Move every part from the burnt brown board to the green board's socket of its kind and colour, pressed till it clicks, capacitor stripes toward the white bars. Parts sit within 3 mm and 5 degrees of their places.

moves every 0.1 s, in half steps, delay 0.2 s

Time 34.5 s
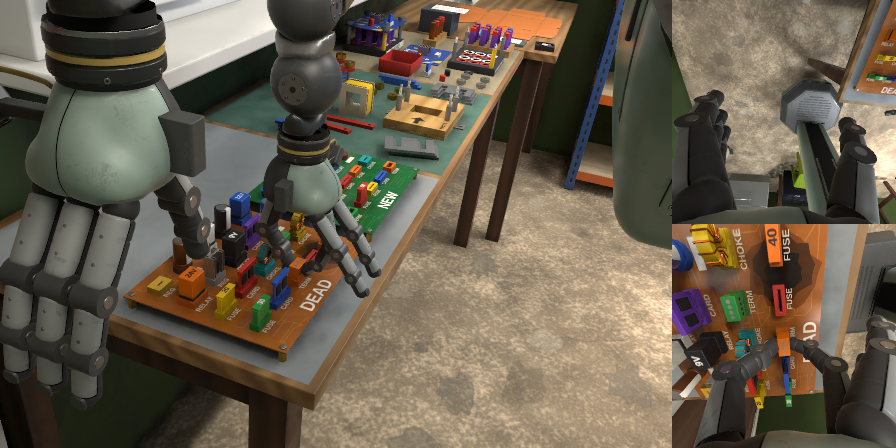C530 R494609416501600500592499462007t500486644i523592637m500511646r477592638e521505476 L469564335501600500535500594126t500576645i523426647m500426647r477426647e485472266

R503474500i500493504m500461473r500494504
R503468500i500493504r500495503
R503474503t500526486i500493503r500498501
R507474518
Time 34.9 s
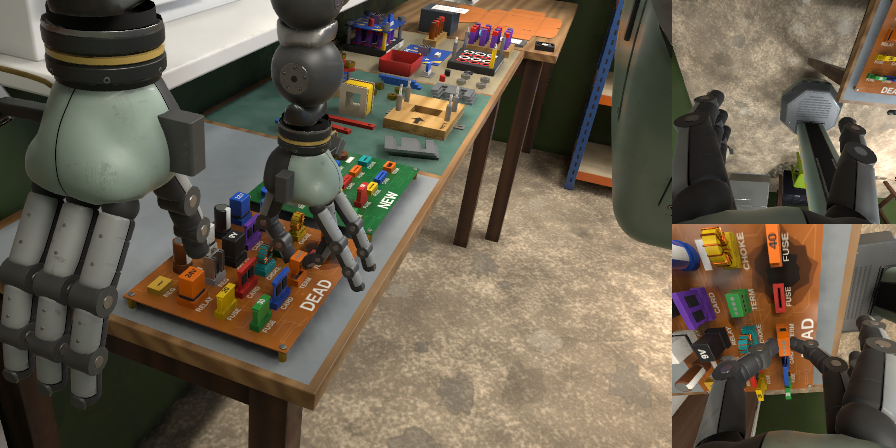C530 R494606416500600500592499462007t500487644i523583642m500511646r477585642e521503476 L469563335501600500535500594126t500576645i523426647m500426647r477426647e485472266

R515472536r500499500
R525478560
R534486581r500498501e560484559
R540492595499500499500r500497501e576490569
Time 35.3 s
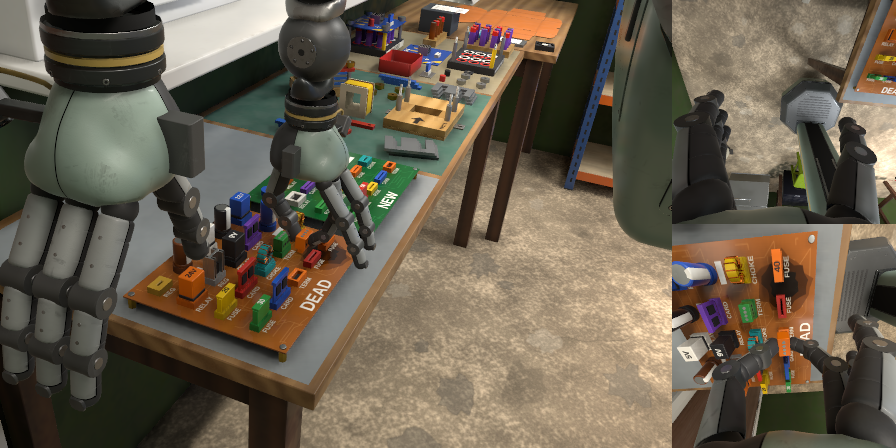C530 R495601420500600500592500462007t500487644i523578645m500511646r477584643e524499480 L469564335501600500535499594126t500576645i523426647m500426647r477426647e485472266

R541496594e578496563
R540500595499500496500e579500558
R540500595r500498501e583500553
R540500595499500496500e583500545
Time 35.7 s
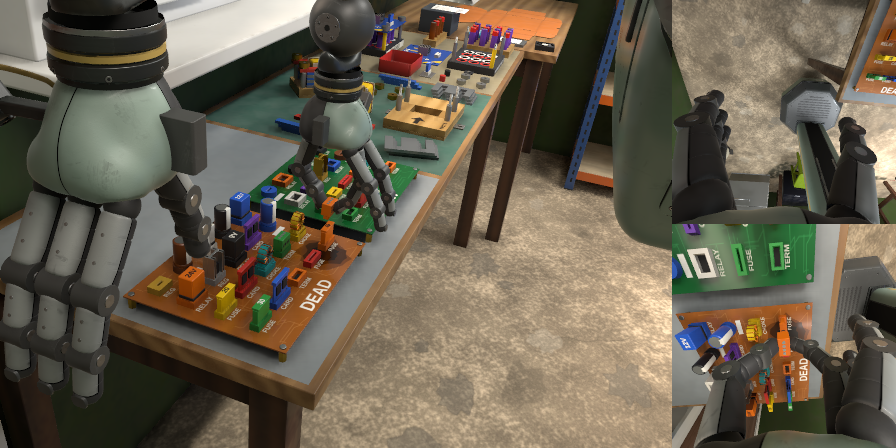C530 R504599441501600499592498462007t500487644i523577645m500511646r477580644e540497494 L469563335501600500535500594126t500576645i523426647m500426647r477426647e485472266

R540500595e582502538
R540498595499500496500
R540498595
R541500594500500497500
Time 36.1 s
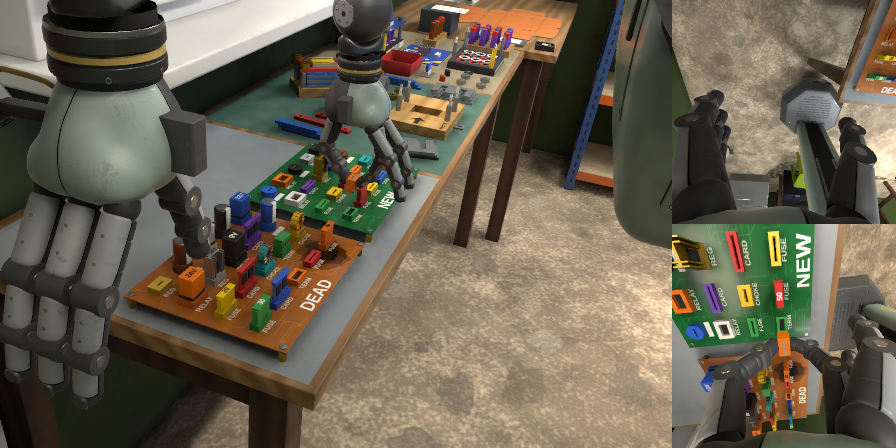C530 R511599459504600498592496462007t500487644i523577645m500511646r477578645e559497505 L469564335501600500535500594126t500576645i523426647m500426647r477426647e485472266

R540498592500500497500
R540498595500500497500
R537500592500500497500
R537506587
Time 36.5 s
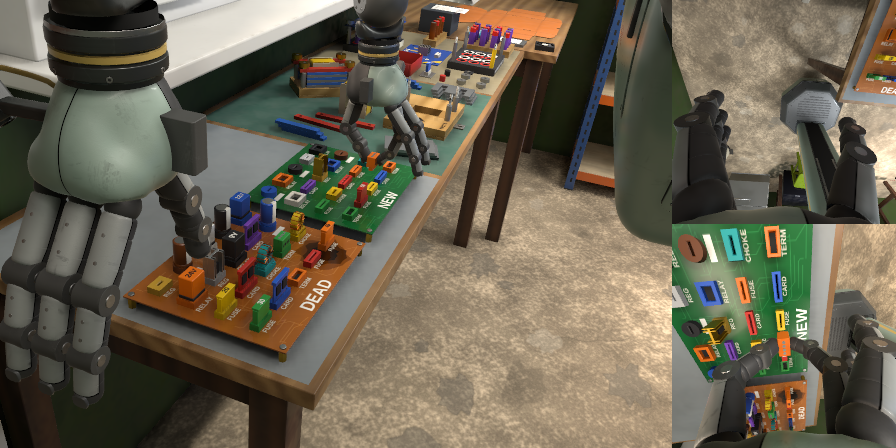C530 R519599480506600497592494462007t500487644i523577645m500511646r477578645e576499510 L469563335501600500535500594126t500576645i523426647m500426647r477426647e485472266

R533512577501500499500e535504502
R528520560
R518526538
R511526517
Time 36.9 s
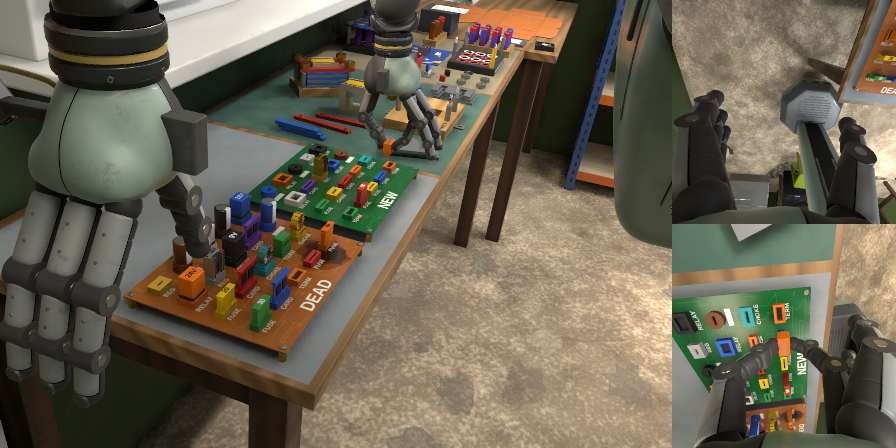C530 R527601501507600496592492462007t500487644i523577645m500511646r477578645e588501511 L469564335501600500535500594126t500576645i523426647m500426647r477426647e485472266

R503520503
R499510499
hold
hold
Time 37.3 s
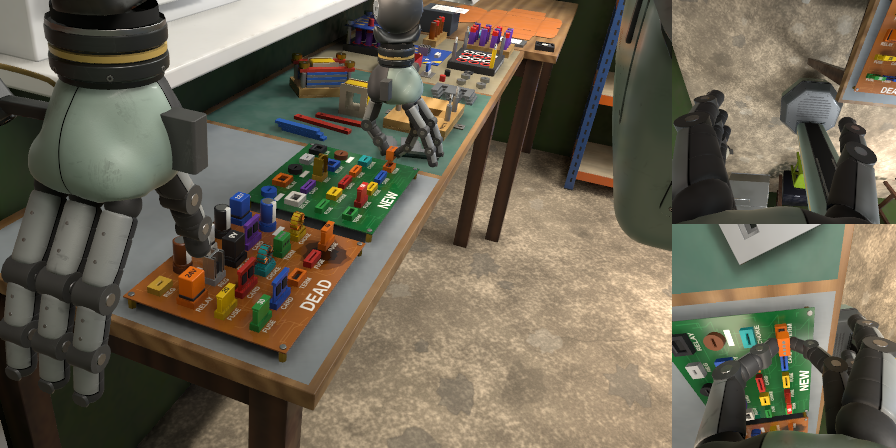C530 R528607504507600497592492462007t500487644i523577645m500511646r477578645e589503511 L469563336501600500535500594126t500576645i523426647m500426647r477426647e485472266

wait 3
R501498496
R500496494
R500496497
hold
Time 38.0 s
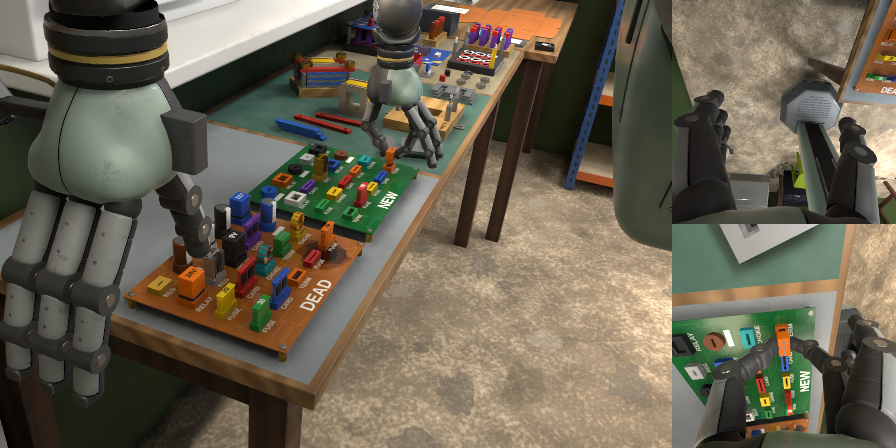C530 R528607504507600497592492462007t500487644i523577645m500511646r477578645e589503511 L469563335501600500535500594126t500576645i523426647m500426647r477426647e485472266

hold
R501500499500502500500
R501504501
R501508501497502500500
R501510499
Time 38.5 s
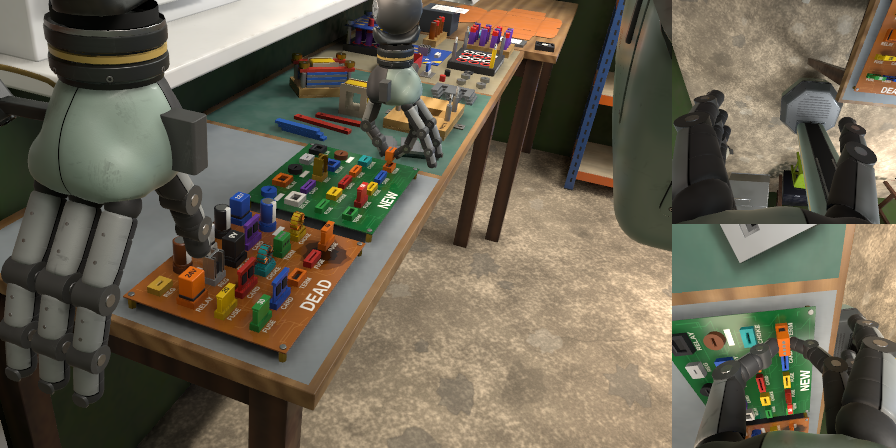C530 R528606504507600497592492462007t500487644i523577645m500511646r477578645e589503511 L469563335501600500535500594126t500576645i523426647m500426647r477426647e485472266

R501510499500500500500
R501510499
R501516499
R500520500
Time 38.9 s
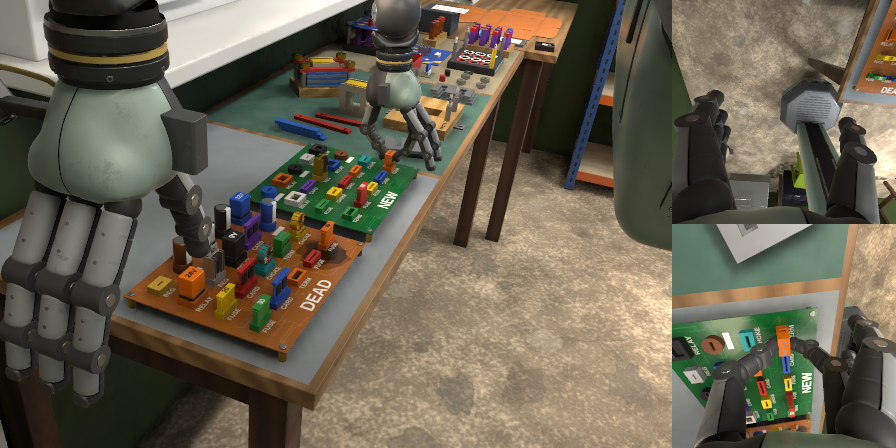C530 R528608504507600495592492461007t500487644i523577645m500511646r477578645e588504511 L469563335501600500535500594126t500576645i523426647m500426647r477426647e485472266

R501524501
R501526501
R501524501
hold
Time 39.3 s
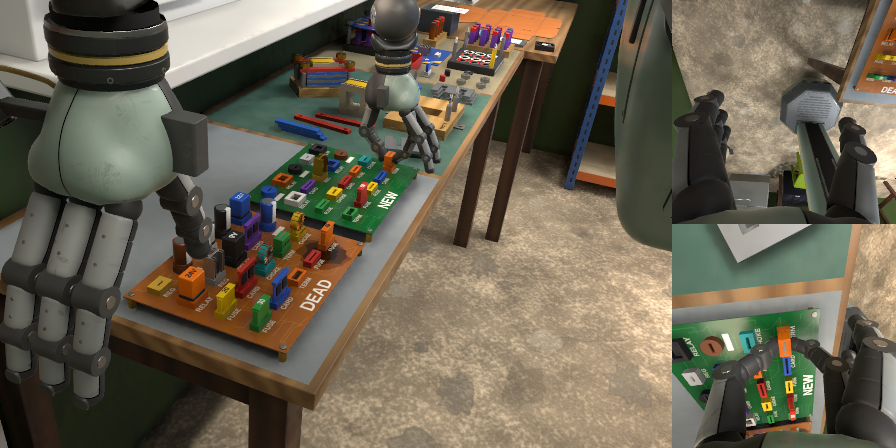C530 R527609504507600496592492461007t500488643i523577645m500512646r477578645e587504511 L469563335501600500535500594126t500576645i523426647m500426647r477426647e485472266

R503520500
hold
R503514500
R503506500
R503502500
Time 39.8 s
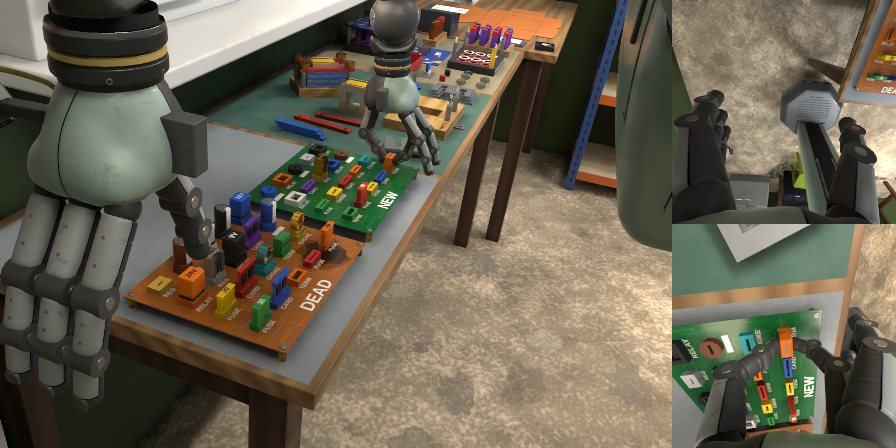C530 R527610504507600496592492461007t500489642i523577645m500514645r477578645e587504511 L469564335501600500535500594126t500576645i523426647m500426647r477426647e485472267

R503500500
hold
R501500499
hold
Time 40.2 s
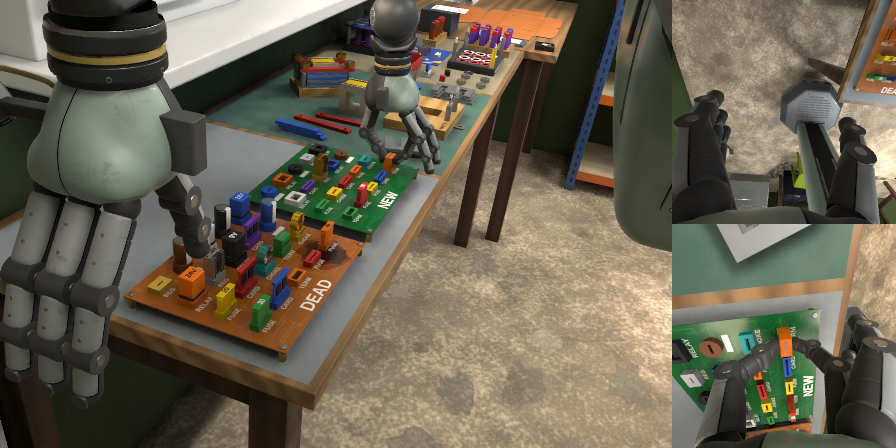C530 R527610504508600496592491461007t500489643i523577645m500513646r477578645e587504511 L469563335501600500535500594126t500576645i523426647m500426647r477426647e485472266

hold
R501498499501500504500
R501496499504500507500
R501496499503500506500
R501494499
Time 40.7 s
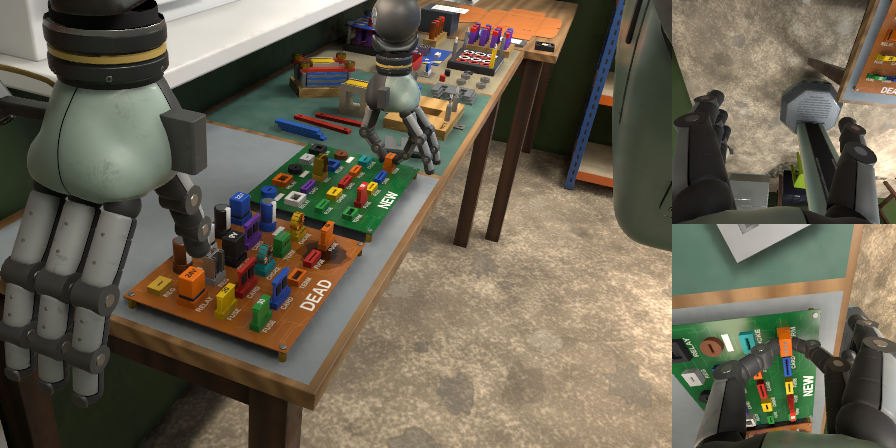C530 R527610504506600496592493461007t500488643i523577645m500513646r477578645e588504511 L469563335501600500535500594126t500576645i523426647m500426647r477426647e485472266

hold
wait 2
R500498500t500520490m500468483
R500500500t500507497m500488496
Rt500499500m500499500
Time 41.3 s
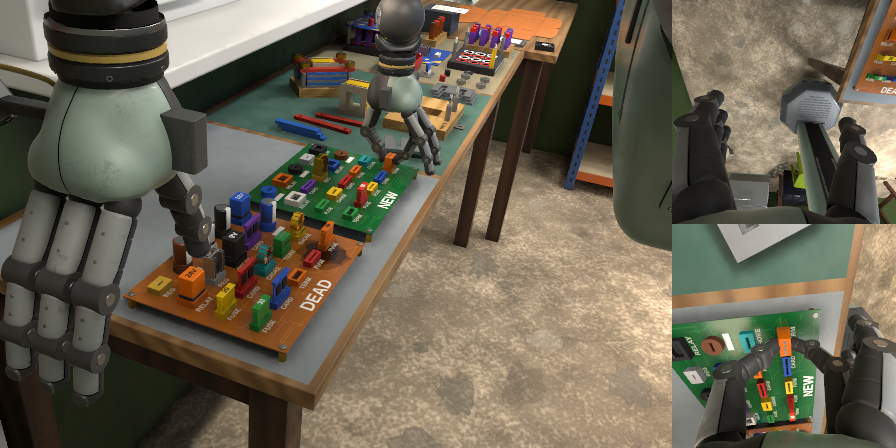C530 R528609504504600497592495461007t500488643i523577645m500513646r477578645e590505511 L469563336501600500535500594126t500576645i523426647m500426647r477426647e485472266

R501500499m500500499
R501500499t500499500m500500499
Rt500499500m500500499
R501496499t500497500i500502499m500502500r500502499
R501490499t500491500i500509496m500506500r500509495
R497474494t500491501i500513493m500507500r500515491
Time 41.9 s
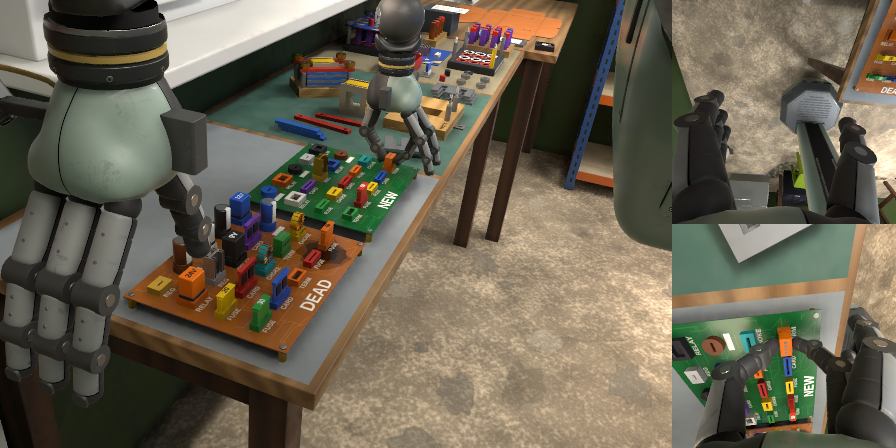C530 R527609504504600497592495461012t500486644i523577645m500516646r477578645e590505511 L469563335501600500535500594126t500576645i523426647m500426647r477426647e485472266

R490458487i500517490m500504500r500516490
R472452469i500515490r500515490
R451458447i500511492r500510493e442472495
R436474431i500506495r500506495
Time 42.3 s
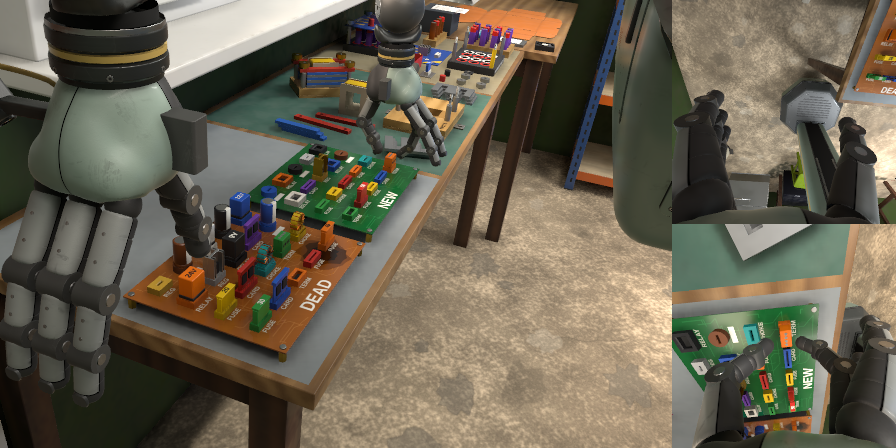C530 R526605503504600497592495461026t500478644i523590638m500522646r477591638e591504511 L469563336501600500535500594126t500576645i523426647m500426647r477426647e485472266

R430490426i500504497
R429498424501500501500
R429498424r500503497
R430498426
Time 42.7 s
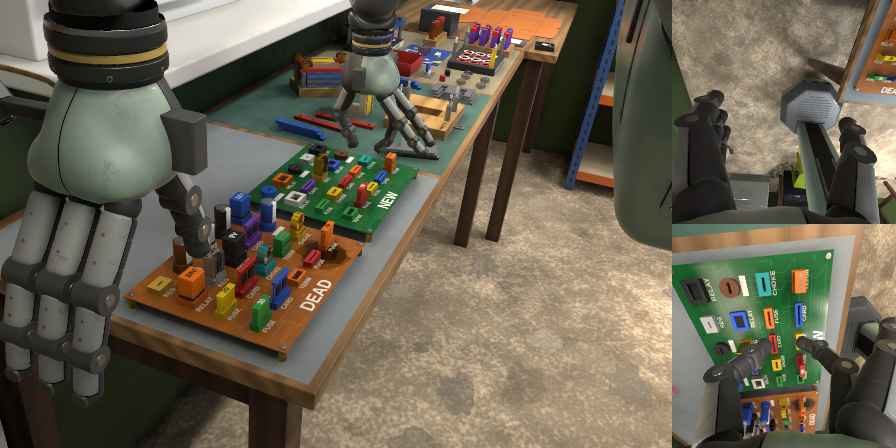C530 R516599492504600497592495461028t500477645i523601631m500522646r477601631e576499510 L469563335501600500535500594126t500576645i523426647m500426647r477426647e485472266

R430498426e407494465
R429498424e411490461
R429498424500498503500
R429498424
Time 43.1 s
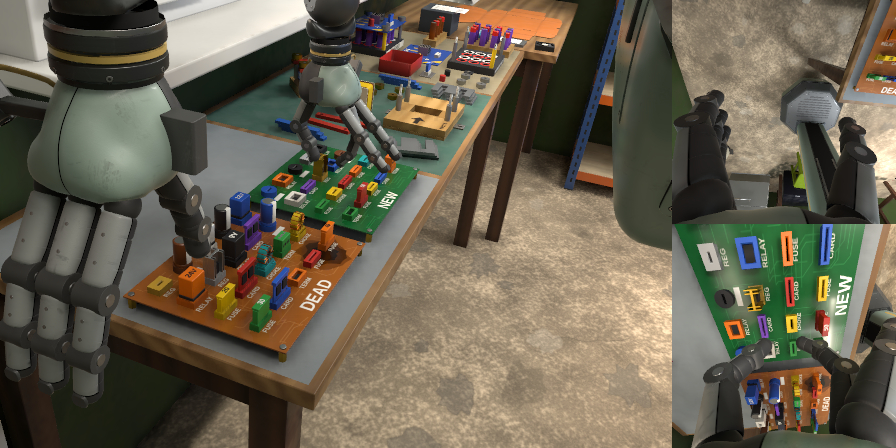C530 R499599474504600498592496461028t500477645i523603629m500522646r477600632e557498504 L469563335501600500535500594126t500576645i523426647m500426647r477426647e485472266

R430498426
R430498426
R432500427
R437502433
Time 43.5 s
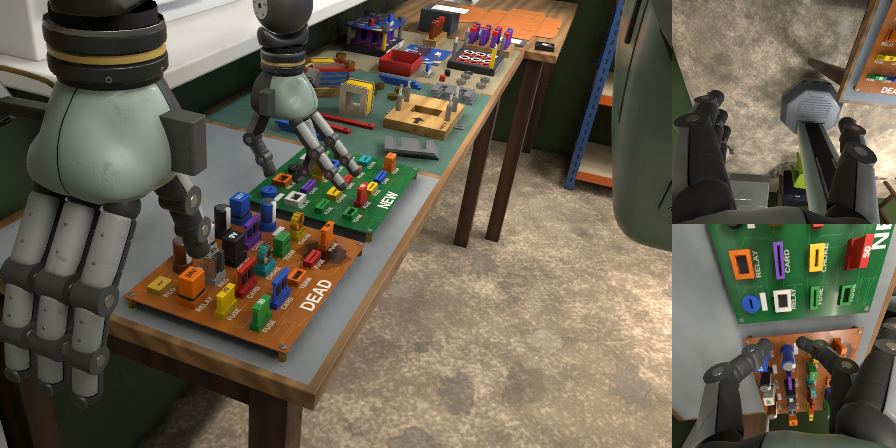C530 R483599458503600498592496462028t500477645i523603629m500522646r477600632e539497493 L469563335501600500535500594126t500576645i523426647m500426647r477426647e485472266

R444504440
R462514459
R479524476e472512466
R493524493
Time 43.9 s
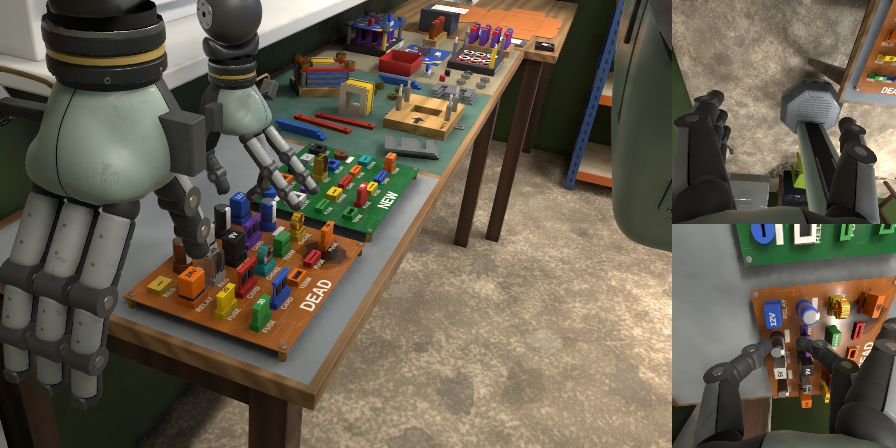C530 R469600443504600498592496462028t500477645i523603629m500522646r477600632e524499480 L469564335501600500535500594126t500576645i523426647m500426647r477426647e485472266

R499518499
R503510503
hold
hold
